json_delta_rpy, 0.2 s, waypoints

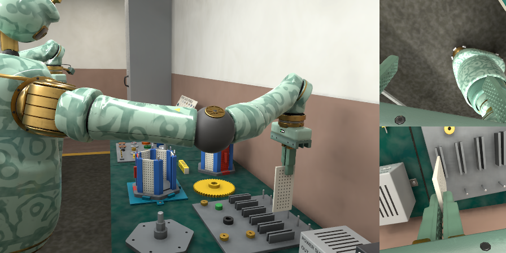R 565 -527 217, 1 0 -100, 52 86 0, 4. L 382 399 323, 0 1 -100, 0 -100 -1, 110. Base. Camera -184 -834 487, 74 65 -20, 66 -75 1

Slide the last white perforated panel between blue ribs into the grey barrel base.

{"right": {"position": {"x": -0.3, "y": 17.5, "z": 37.5}, "rotation": {"roll": 0.0, "pitch": 0.0, "yaw": 1.1}, "grip": 0.00}, "left": {"position": {"x": 0.1, "y": 0.1, "z": -0.1}}}
